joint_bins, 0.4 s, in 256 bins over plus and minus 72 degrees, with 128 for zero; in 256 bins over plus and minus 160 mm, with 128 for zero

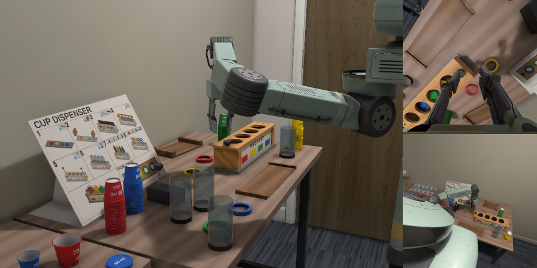R joints -51 101 74 111 73 100 163, 660 -49 166, 0 0 -100, 73 68 0, 41. Torso joints 617. Base. Camera 125 1189 507, 42 -87 -26, -90 -44 -1

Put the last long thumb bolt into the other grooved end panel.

112 131 132 116 129 128 94 86 129 128 128 128
